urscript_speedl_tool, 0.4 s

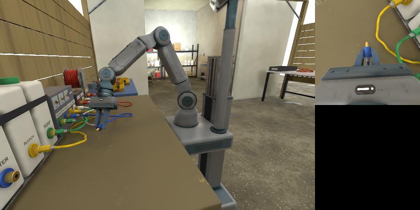R -246 265 541, -7 84 -55, -98 4 17, 21. Base. Camera 350, -1 32 95, 100 3 0

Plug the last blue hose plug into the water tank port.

speedl(in_tool([0.133, -0.019, 0.063, -0.31, 0.05, 0.62]), a=5)
rq_move(253)
set_base([0.000, 0.000, 0.000])
